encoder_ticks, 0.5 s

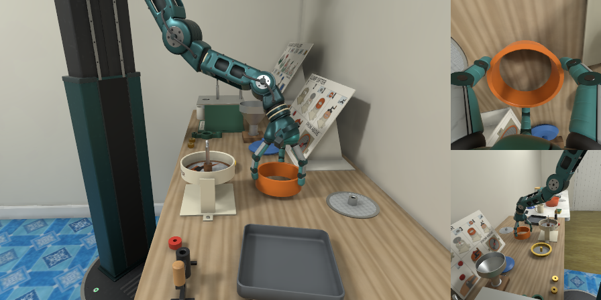R joints -17 21 48 -28 -36 -137, 520 107 58, -1 0 -100, -99 14 1, 123, tips 0 -71 154, 60 35 153, -61 35 153. Torso joints 844. Base. Camera 845 -573 412, -56 74 -36, 80 60 0
1849,2290,2598,1729,1636,495,123,0,-71,154,60,35,153,-61,35,153,844,0,0,2048

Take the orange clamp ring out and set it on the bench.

1849,2314,2511,1677,1694,558,108,0,-51,155,28,17,151,-29,17,153,844,0,0,2048
